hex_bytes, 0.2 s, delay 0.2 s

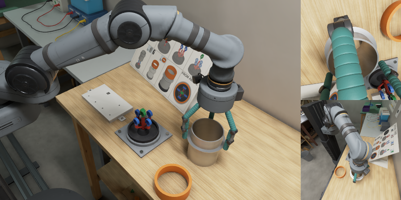R 180 624 547, -1 100 -1, -33 -1 -94, 128. Base. Camera 1575, 0 66 75, 100 -1 0

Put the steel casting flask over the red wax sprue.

802800804800800800500800800800
